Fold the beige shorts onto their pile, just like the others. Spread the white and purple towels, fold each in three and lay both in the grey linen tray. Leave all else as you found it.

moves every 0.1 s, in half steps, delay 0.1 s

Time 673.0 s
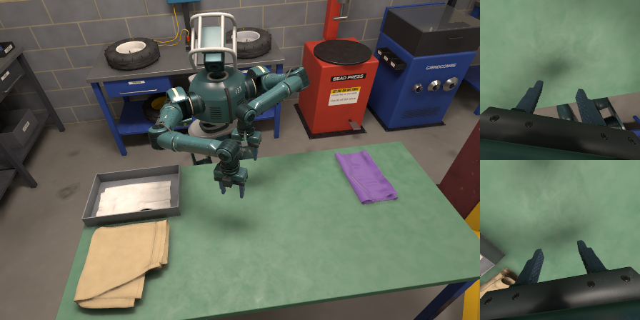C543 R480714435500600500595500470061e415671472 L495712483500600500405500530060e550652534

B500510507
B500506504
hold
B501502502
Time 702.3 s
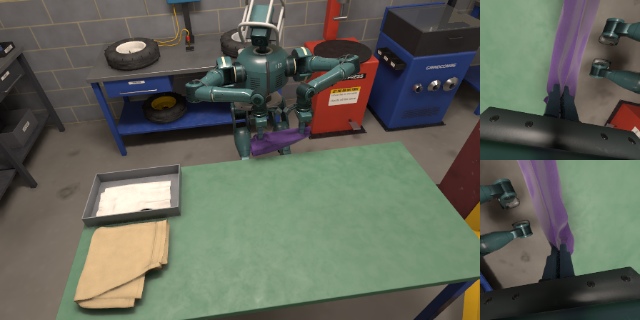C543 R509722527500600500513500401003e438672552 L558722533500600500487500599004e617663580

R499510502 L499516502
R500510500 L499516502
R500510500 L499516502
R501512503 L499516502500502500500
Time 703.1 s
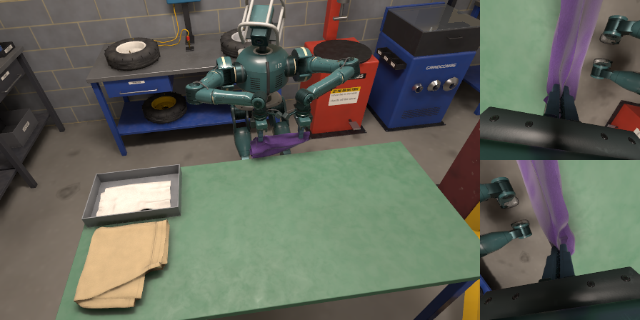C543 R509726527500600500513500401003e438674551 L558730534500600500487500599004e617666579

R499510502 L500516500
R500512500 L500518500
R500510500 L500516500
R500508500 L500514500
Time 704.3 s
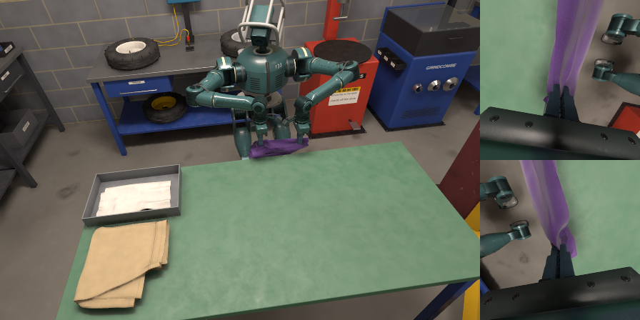C543 R509732527500600500513500401003e438677551 L558738534500600500487500599004e617670578

R502504476 L501506482
R503502474 L502506480
R505502475 L503504481
R504502477 L502502483
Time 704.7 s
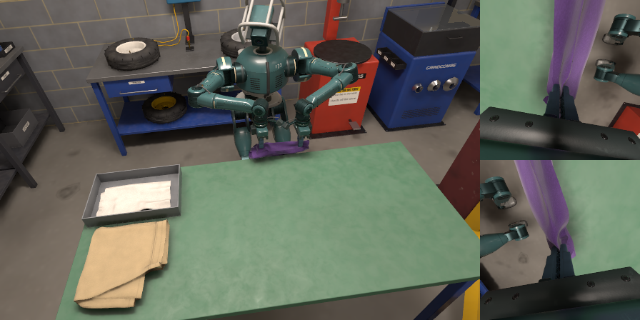C543 R510733522500600500513500401003e440677550 L558740530500600500487500599004e615671576

R504502477 L502500485
R503500474 L502500485
R504500472 L502500485
R503500474 L502500485
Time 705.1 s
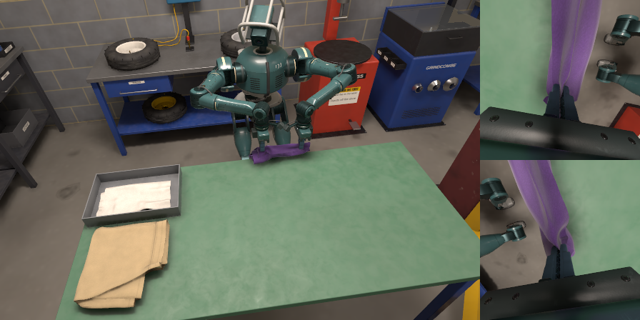C543 R511733517500600500513500401003e443678549 L559740526500600500487500599004e614672575

R503502479 L502500485
R503502481 L502500488
R502502488 L501502494
R501502494 L499502497
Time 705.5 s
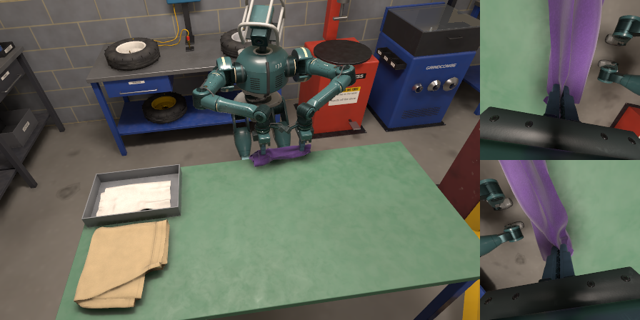C543 R511733512500600500513500401003e445679548 L559740523500600500487500599004e612673574

R498506499 L500504500
R498510504 L501506503
R498516508 L500510504
R498518512 L500512504
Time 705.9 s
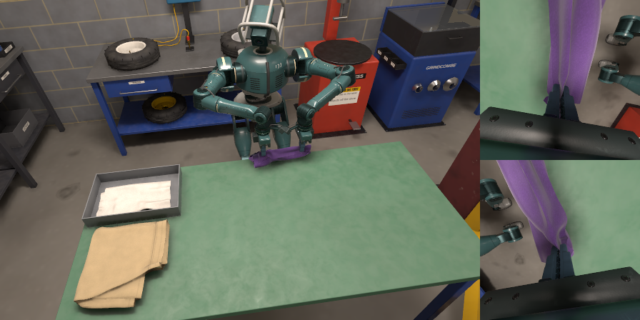C543 R511735511500600500513500401003e445679548 L559741523500600500487500599004e612673574

R498520512 L501512507
R498520512 L501510507
R498518512 L499510506
R498516512 L499508506
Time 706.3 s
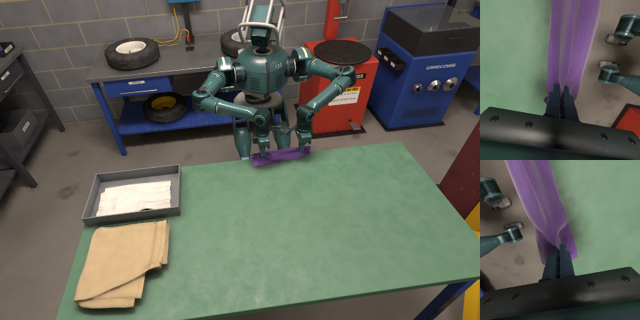C543 R511739514500600500513500401003e444681548 L559743524500600500487500599004e613674574

R499512511502500501500 L501506507
R499512511 L501506507
R499512511 L499508506
R499512511 L500506504
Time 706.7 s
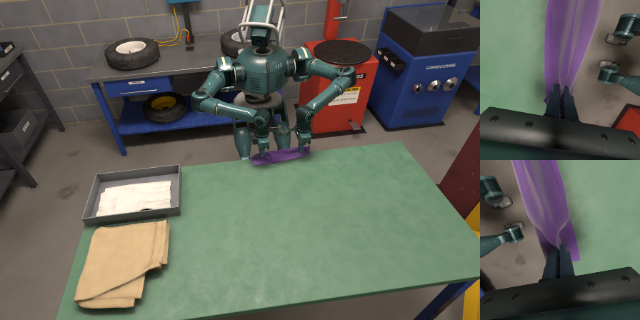C543 R510742516500600500513500401003e443682548 L559745526500600500487500599004e614675574

R498510512 L500504504
R498510512 L501506507
R499510511 L501506507
R498508508 L499504506
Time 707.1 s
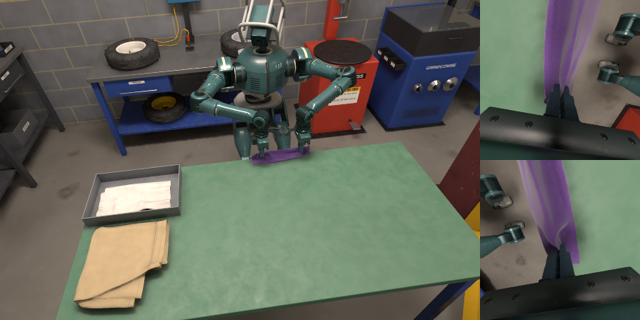C543 R510744519500600500513500401003e441683549 L559746527500600500487500599004e614675575

R497508510 L500504504
R499508511e497496501 L500504504
R500508509 L499504506
R500506509 L499504506
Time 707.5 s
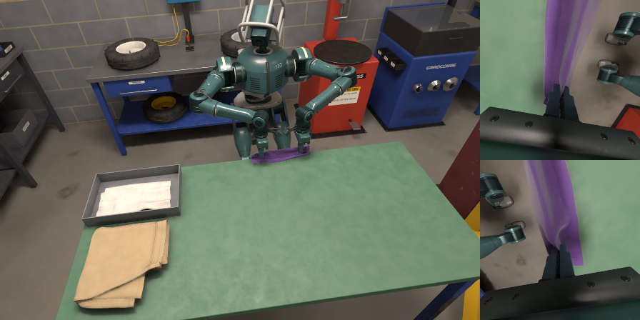C543 R510746521500600500513500401003e440683549 L559747528501600500487500599004e615675575

R500508509 L500504504
R500506509499500502500 L498502504501500503500
hold
hold
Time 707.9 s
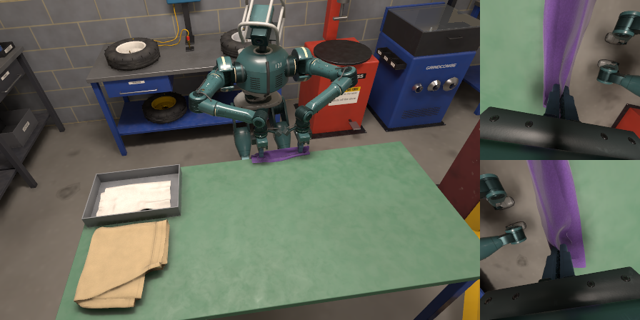C543 R510747523500600500513500401003e440684549 L559748529501600500488500599004e615676575

hold
hold
hold
hold
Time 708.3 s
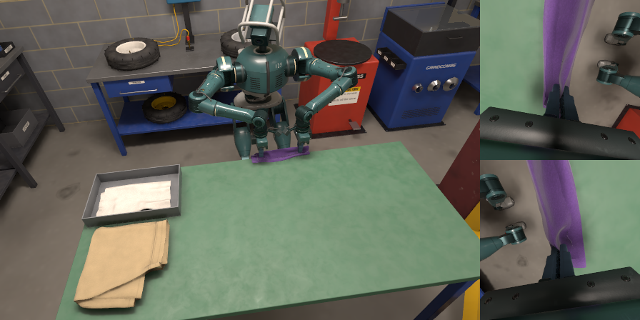C543 R510747523500600500512500401003e439684549 L559748529500600500488500599004e615676575

hold
hold
R499504497 L502500496
R498504495 L503500495
R498504492 L502502492
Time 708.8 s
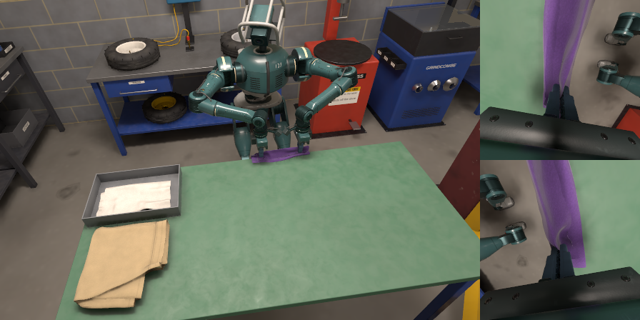C543 R510747523500600500512500401003e439684549 L559748529500600500488500599004e615676575

R498504492 L502502492
R499504493 L502502492
R499504493 L502504492
L503504495
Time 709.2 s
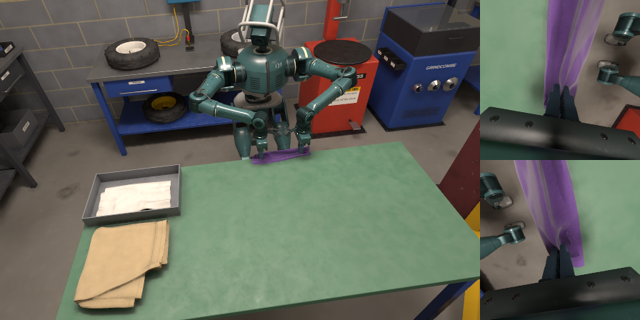C543 R509748522500600500513500401003e440684549 L559748528499600500488500599004e615676575

R499502497
hold
L500502500501500498500
hold
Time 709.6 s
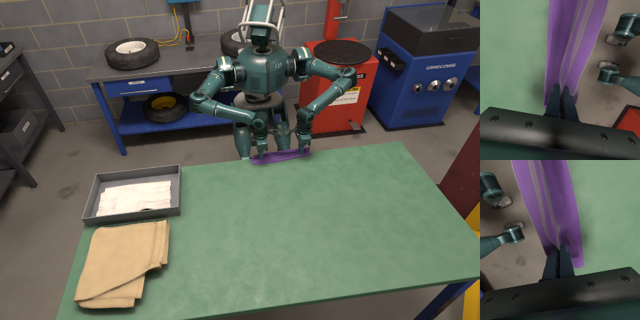C543 R509748521499600500513500401003e440684549 L560748527499600500487500599004e615676575

hold
hold
hold
hold
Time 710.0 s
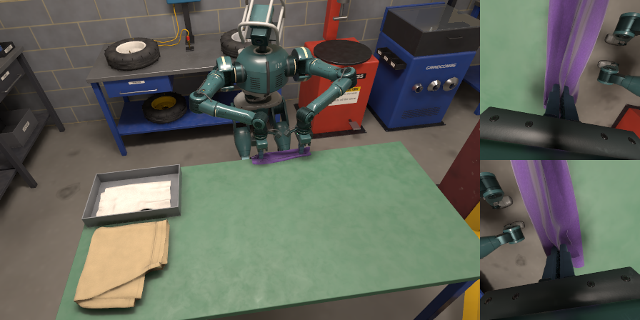C543 R509748521500600500513500401003e440684549 L560748527500600500487500599004e615676575

hold
hold
L500504500
R500504500
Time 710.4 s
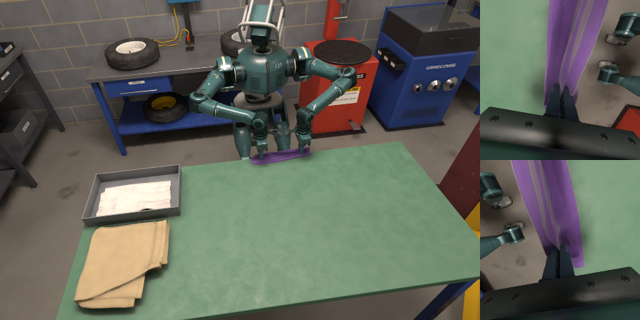C543 R509748521500600500513500401003e440684549 L560748527500600500487500599004e615676575

R500506500 L500506500
hold
R500506500 L500506500
L500506500502500501500
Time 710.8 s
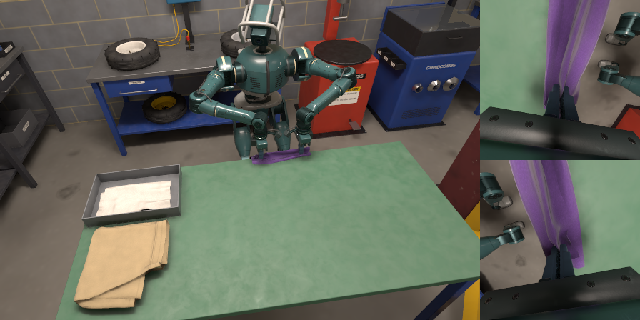C543 R509748521500600500513500401003e440684549 L560748527500600500487500599004e614676575

hold
R500508500
L500508500
hold
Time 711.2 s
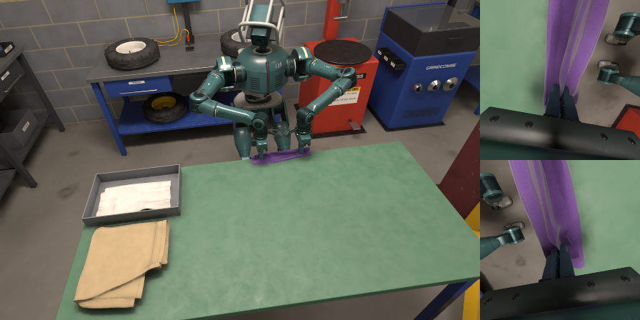C543 R509748521500600500513500401003e440684549 L560748527500600501487499599004e614676575

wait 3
L500506500
R498506499504500502500 L500506500504500500500
R498508499505500503500 L500506500506500501500
R500508500
L500508500
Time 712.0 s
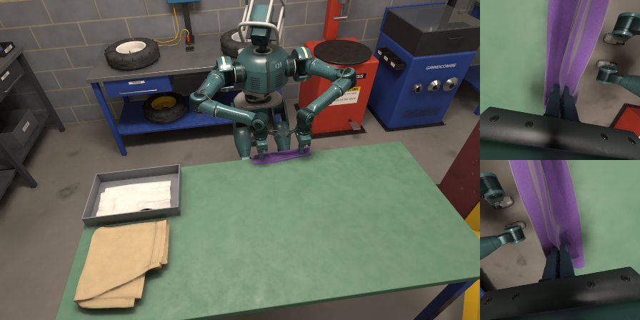C543 R509748521500600501513501401003e441684549 L560748527500600502487498599004e614677574

hold
R499508502502498501510 L501506503501500498510
R498508504502498501507 L500506504501500498506
R499506506499500502509 L499506506502500501509
R501500507499500502500 L500500504
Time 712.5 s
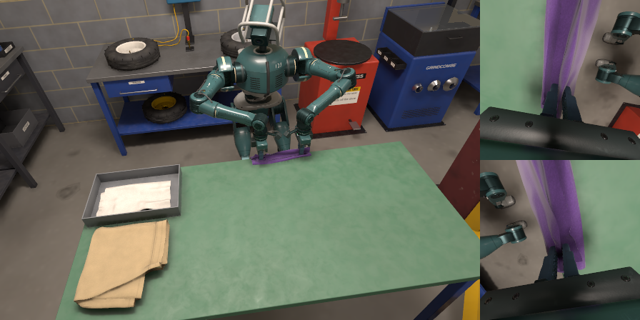C543 R509749521499600503513503401013e440685549 L560749527500600503487497599010e614677574

R501500507500500500508 L500500504500498500509
R500504504500500500500 L499500506
R497506505500500500505 L499500506500500500505
R498506508 L501504507
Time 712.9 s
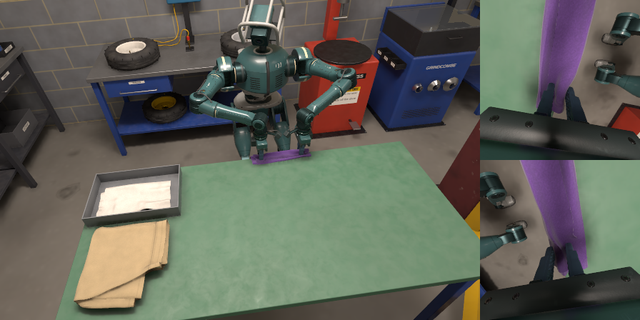C543 R509749522499600502513502401021e440685549 L559749529499600503487497599021e615677575

R499506506502500501506 L499506506500500500506
R499508506 L499508506
R499508506500500500506 L499508506500500500506
R498508508 L500508509
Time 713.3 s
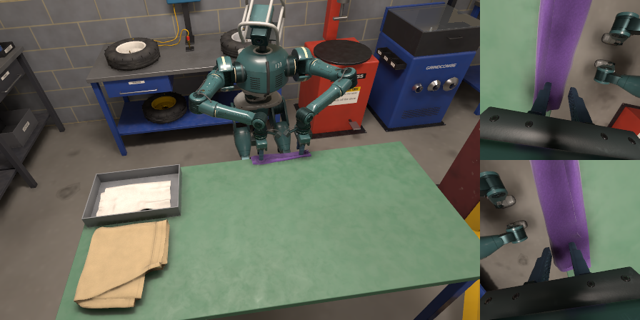C543 R509749524499600502513502401032e439685549 L559749530499600503487497599032e615677575

R497508505502500501505 L499508506500500500505
R498506508 L501506507503500499500
R499508506502500501506 L501506507503500499506
R498508508 L500508509
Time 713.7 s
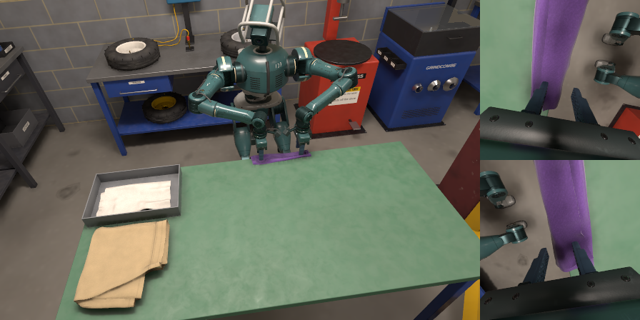C543 R509750525500600501513501401043e439685549 L559749531499600502487498599043e616677575

R497508505502500501505 L499508506502500501505
R498506508504500502500 L499508506
R498508508504500502506 L499508506503502499506
R498508508 L500506509
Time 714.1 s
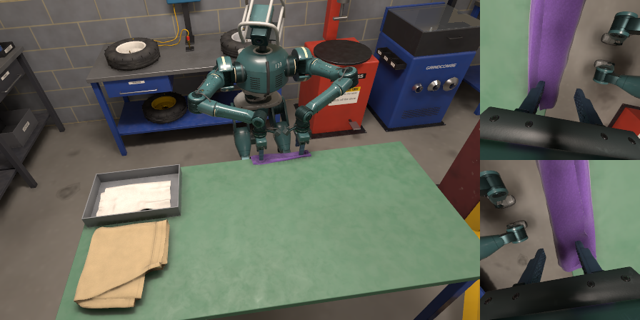C543 R509750526499600501513501401054e438685550 L559749532499600502486498599054e617677576

R498508504 L499508506
R498508504 L500508504502500501500
hold
hold
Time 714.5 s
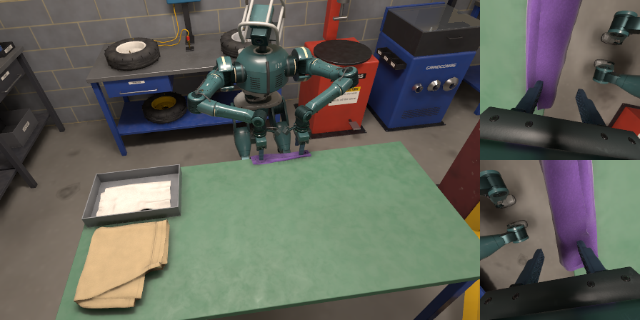C543 R508750527500600501513501401060e438685550 L559749533499600502487498599060e617676576

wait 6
R499506502504500502505 L499508502503500499505
R499508497 L501508498
R500508491502500501505 L502508492503500499505
R500508488 L501508489
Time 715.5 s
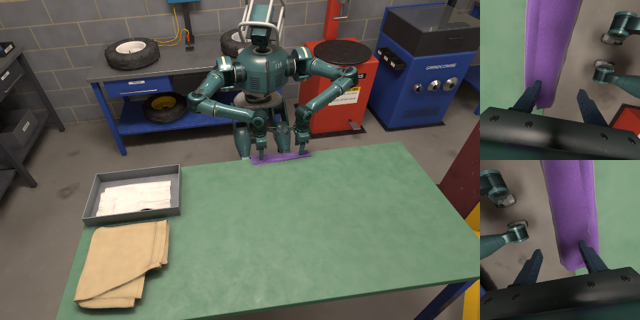C543 R508750527499600501513501401065e438685550 L559749533499600502487498599065e617676576

R500508488502502501506 L501508489502500501505
R500508488 L501508489
R501508487504500502505 L502508488503502499505
R500508488 L502508488
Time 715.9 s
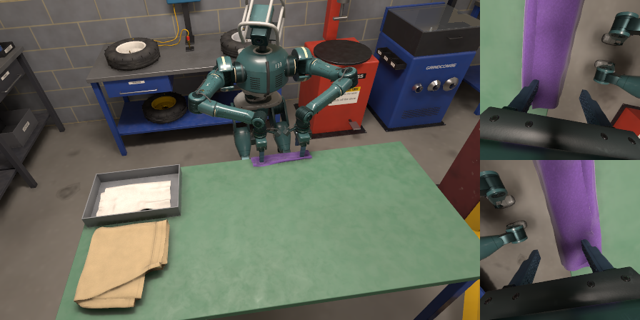C543 R509750525499600501513501401075e439685549 L559749531499600502487498599074e616677575

R501510489502500501505 L501510489502500501506
R501510489 L501508489
R500508488504500502505 L501508489503500499505
R500508488 L501508489
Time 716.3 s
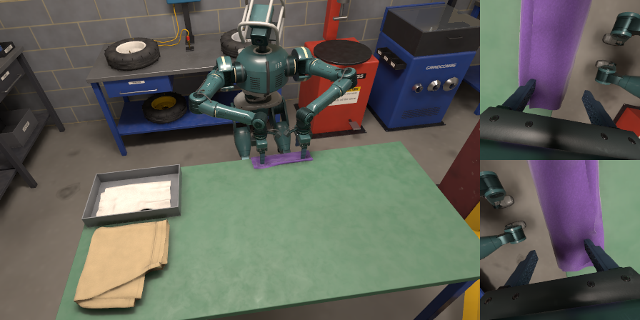C543 R509750523500600501513501401084e440685549 L559749529499600502487498599085e615677575

R500508488504500502505 L501508489503500499505
R501508489 L501510489
R501510489502500501505 L501508489503500499505
R501508489 L501508489
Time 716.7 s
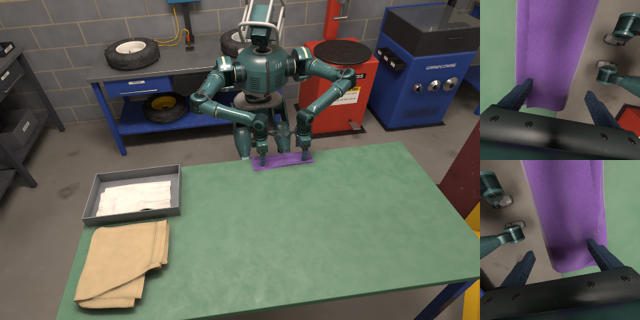C543 R509749520499600501513501401094e441685549 L560749526500600502487498599094e614678574

R500508488504500502505 L501508489502500501505
R500508488 L501510489
R500508488504502502506 L503508490504502500505
R501508489 L502508492
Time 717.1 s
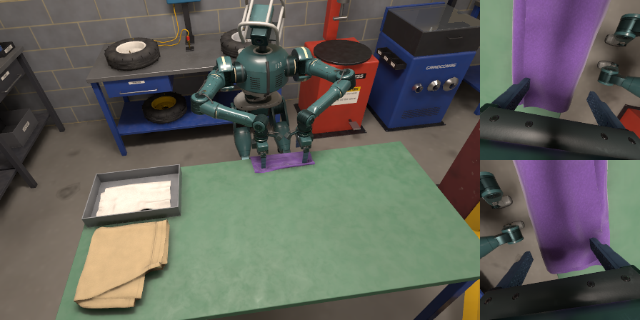C543 R510750518499600501513501401103e442686548 L560749524499600501486499599104e613678573

R500510491 L499510493
L500510496
hold
hold
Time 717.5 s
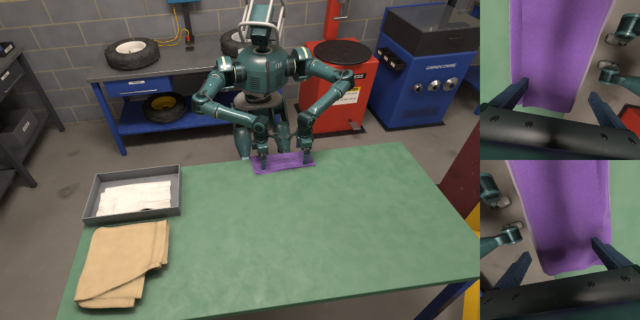C543 R510750517499600501513501401109e443686548 L560749523500600502487498599108e612679573

hold
hold
hold
hold
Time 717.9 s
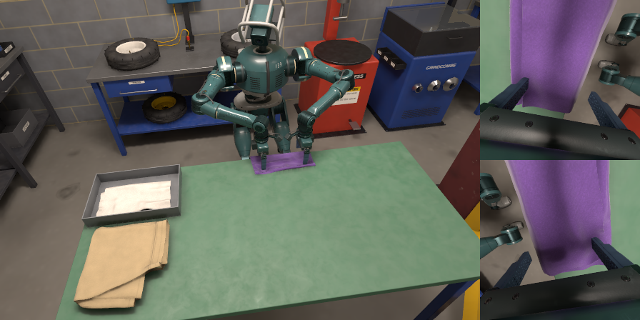C543 R510750517499600501513501401109e443686548 L560749523500600502487498599108e612679573

hold
hold
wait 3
R499508497506500501500 L499508497504500500500
R499506493508500502500 L500506496506500501500
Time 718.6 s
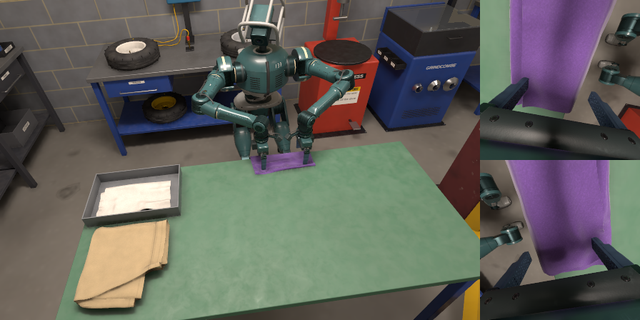C543 R510750517499600501513501401109e443686548 L560749523500600502487498599108e612679573

R500506491508500502500 L501506494509500500500
R500508491510500503500 L502508492509500500500
R500508491511500501500 L500508491509500500500
R500508491511500501500 L500508491509500500500
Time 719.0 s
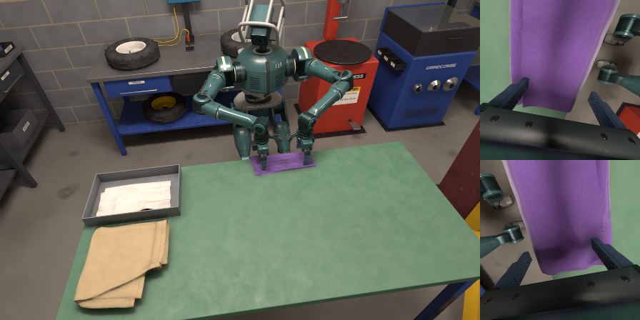C543 R510749515499600504513504401109e444686548 L560749521499600505487495599108e611679572

R499508490510500503500 L500510491509502500500
R500510488510500503500 L503510490511502501500
R500510488510500503500 L503510490511500501500
R499512490510500503500 L501512489509500500500
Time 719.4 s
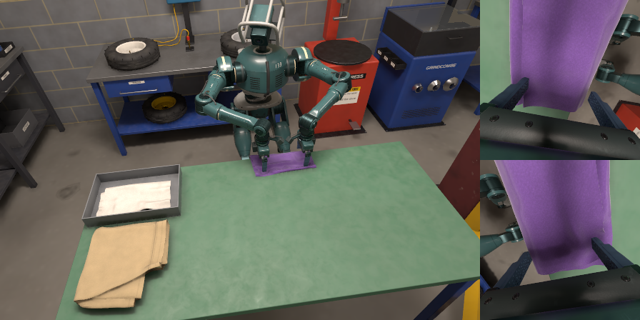C543 R510748513499600508513508401109e447686547 L561748519499600509487491599108e608680571

R500512488508500502500 L501512489509500500500
R501512487508500502500 L501512489
R501512487508500502500 L502512488
R501512487508500502500 L502512488507502499500
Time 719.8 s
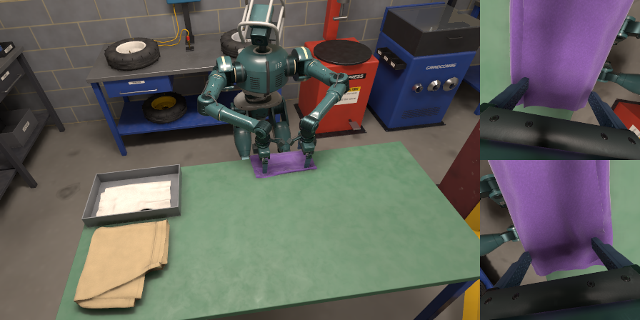C543 R511748510498599511513511401109e450687547 L561748517498599512487488598108e605681569

R501512487 L502512488509502500500
R501512487508500502500 L502512488
R502512485 L502512485
R500512484 L502512485507500499500
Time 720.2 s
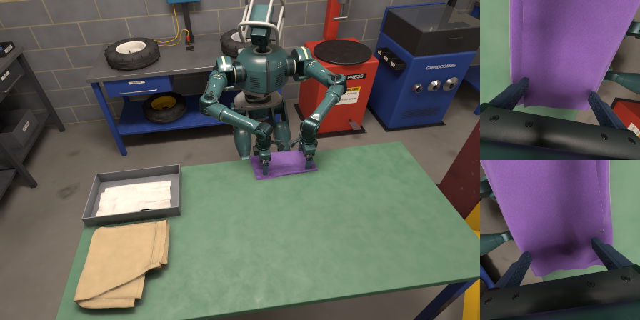C543 R511748508498599512513512402109e453687546 L561748514498599513487487598108e602682568

R500514484508500502500 L502512485
R500514484 L503514486506500501500
R500514488 L503514490
hold
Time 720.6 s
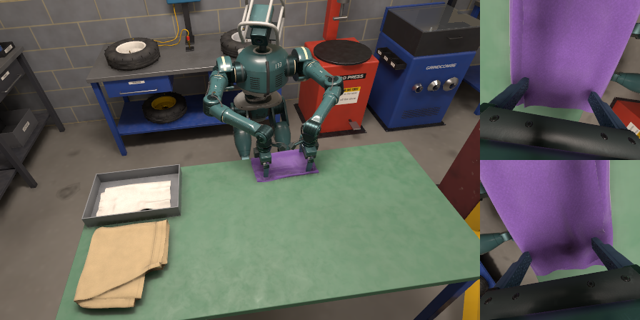C543 R511747504498599514513514402108e456687546 L562747510497599515487485598108e599683567

L501514498
hold
hold
hold
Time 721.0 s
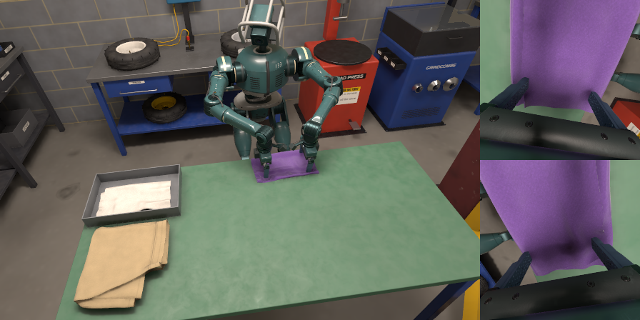C543 R512747503498599514513514402108e457687545 L562747509497599514487485598108e598683567

R498512504 L500512504
R498512508 L501512507
R497510510 L500510509
R497508514 L499508511
R497508514 L499508511
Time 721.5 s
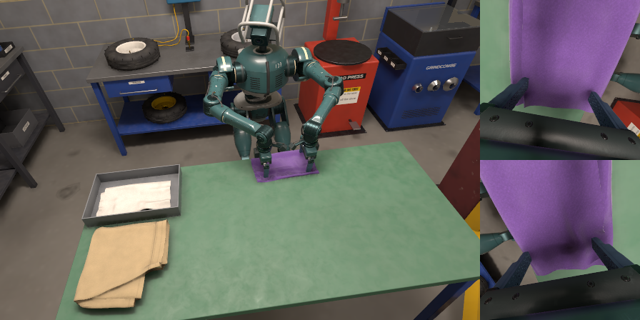C543 R511747504498599513513514402109e456687546 L562747510498599514487486598109e599683567

R497508514 L499508511
R497506514 L500508512
R498506512 L500508512
R498508512 L499508511
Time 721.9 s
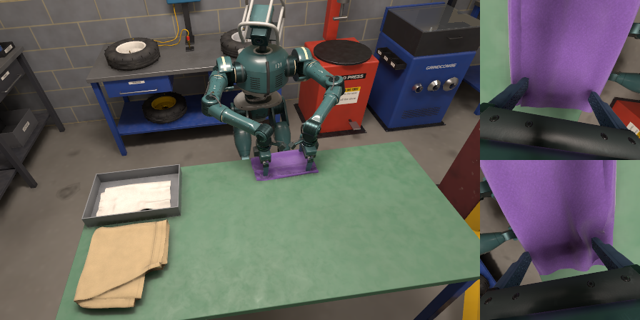C543 R511747507497599514513514402109e454687546 L562747512498599515487485598109e600683567

R497506514 L499508511
R497506514 L499506511
R498506512 L499508511
R499506513 L499508511
